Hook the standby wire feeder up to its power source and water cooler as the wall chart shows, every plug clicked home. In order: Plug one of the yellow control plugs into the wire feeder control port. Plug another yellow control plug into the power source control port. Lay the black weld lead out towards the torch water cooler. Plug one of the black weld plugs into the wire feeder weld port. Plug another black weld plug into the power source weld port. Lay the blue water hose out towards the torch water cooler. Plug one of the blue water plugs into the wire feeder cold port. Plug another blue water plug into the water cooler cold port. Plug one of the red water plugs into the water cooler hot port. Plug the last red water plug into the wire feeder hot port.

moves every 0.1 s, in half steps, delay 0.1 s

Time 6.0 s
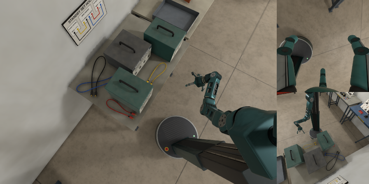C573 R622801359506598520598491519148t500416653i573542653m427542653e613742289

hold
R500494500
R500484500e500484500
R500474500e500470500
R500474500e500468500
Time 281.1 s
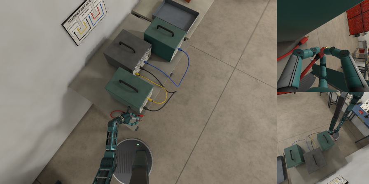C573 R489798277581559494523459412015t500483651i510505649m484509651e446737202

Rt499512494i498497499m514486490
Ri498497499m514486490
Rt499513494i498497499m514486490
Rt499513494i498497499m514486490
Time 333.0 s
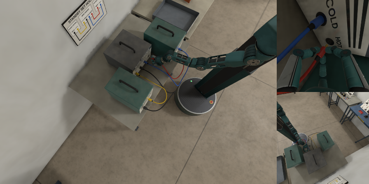C573 R526810431450564559521443580018t500482651i514508651m484509651e620757386

Rt500508496i493494496m508491495
Ri494495496m507491495
Ri494495496m507491495
Ri494495496m507491495
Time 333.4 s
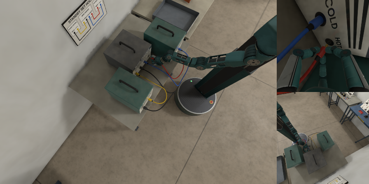C573 R526810431450564558521444580019t500482651i515508651m484509651e620757386

Ri495495497m507491496
Ri495495497m507491496
R496500505i495495497m507491496
R489500511499502497500i495495497m508490495
R486500512i495495497m508490495
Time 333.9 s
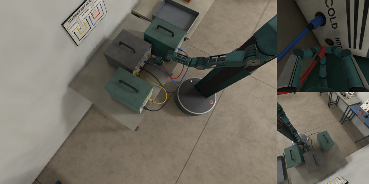C573 R526810431450564559521444580019t500482651i515508651m484509651e618755387

R490500509i495495497m508490495
R493502506i495495497m508490495
R493500506i495495497m508490495
R491498505498500499500i495495497m508490495
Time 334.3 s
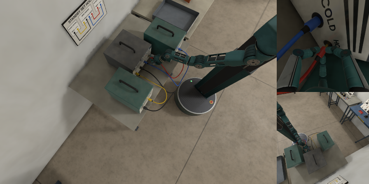C573 R524810433451565559521444580019t500482651i515508651m484509651e616753388

R491498505497502497500i495495497m508490495
R491498505497504497500i496495497m508490495
R490496504499504497500i496495497m508490495
R492496503499502497500t499510496i494494497m509489494
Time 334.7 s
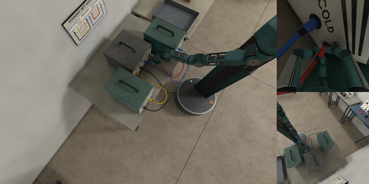C573 R522810434453567558522445580019t500482651i514508651m484509651e612749390

Rt499511495i493493496m511487493
Rt499512494i491492495m512486492
Ri491492495m512486492
R495500502i491492495m512486492
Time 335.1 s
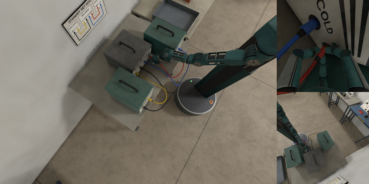C573 R522810434455568558521445581018t500482651i514508651m484509651e612748390

R491500505t499513494i491492495m512486492
R485500509t499512494i492493495m513488492
R488500508t500506498i496496498m506493497
R499500502t500500499i501500500m500500501
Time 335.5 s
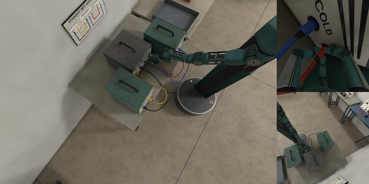C573 R521810434454567558522445581018t500482651i513508651m484509651e610746391

R503500499501498503500t500499500i502501500m499501500
R506500496505496504500t500499500i502501500m499501500
R514502493507492509500t500499500i503502500m498501499
R520504489508488512500
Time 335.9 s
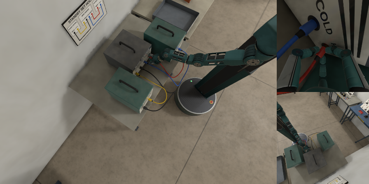C573 R522810434450564559521443580022t500480651i515509651m482510652e615751389

R522508488509488515500t500499499
R520510489509488515500t500498501i503502502m498501501
R518518492508488512500t500502501i499499501m502499501
R512520496508492508500t500502501i498499501
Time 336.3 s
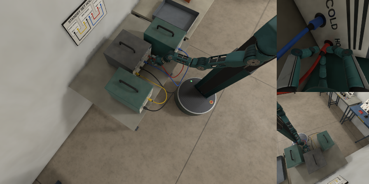C573 R526812432438554557520440578026t500479652i519511653m481511652e624760386

R507516499503496503500t500504500i501500500m503498500
Rt500504500m504498500
Rt500504500m504498500
R500508500t500504500m504498500
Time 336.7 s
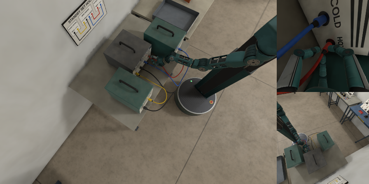C573 R527813432437553557520440577023t500484652i522513653m485509652e626762386

Rt500504500i498499499m504498500
Rt500504500m504498500
Rt500504500i498499499m504498500
Rt500504500i498499499m504498500
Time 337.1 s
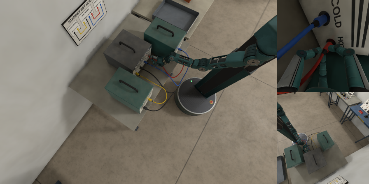C573 R527813431437553557520440577017t500489652i523513653m489506652e626762386

Rt500504500m504498500
Rt500500499m501499499
Rt500505497i490494496m508496495
Rt500510494i483490492m514492490
Rt500513493i480488490m517490488
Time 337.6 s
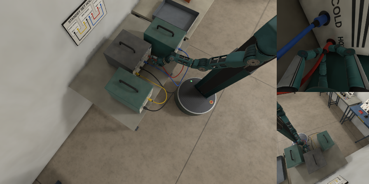C573 R527813432437553557520440577014t500491651i523513652m491505652e626762386

R500500500496502494500
R500496500492502488500
R491494505491502485500i481489491
R484498513
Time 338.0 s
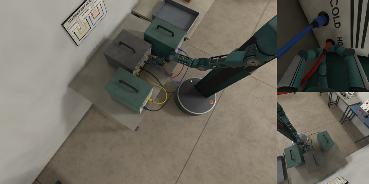C573 R526812432440558556517441579013t500491651i522513652m492505651e623759387

R475502518
R468504524
R468504524
R474504520
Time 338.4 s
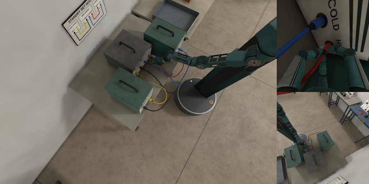C573 R524812433441559555516442580012t500491651i522513651m492505651e619755389

R483504515
R492504508
R501504503
R507504499
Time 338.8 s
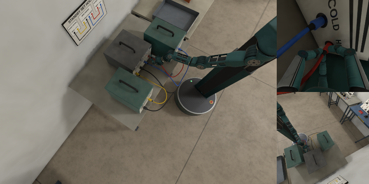C573 R525812432440558555517441579013t500491651i522513651m492505651e621757388

R510502496
hold
hold
Rm516491490
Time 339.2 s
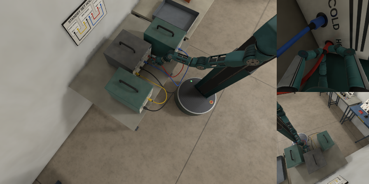C573 R525812432440558555517441579012t500491651i522513652m492505651e622758387

R510504498t500508495i483490493m513493492
R510502496t500498499i490494497m502499497
R511502494t500487501i497498500m490506500
R511500494t500485501i499500500m487508501
R509498493t500486501m486508501
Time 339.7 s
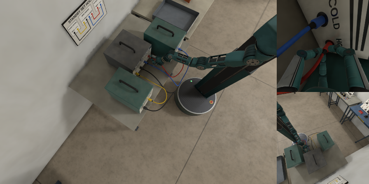C573 R526812432441559555516442580020t500484652i521512652m488507651e623759387

R506498496t500494500m493504501
hold
Rt500501500
hold
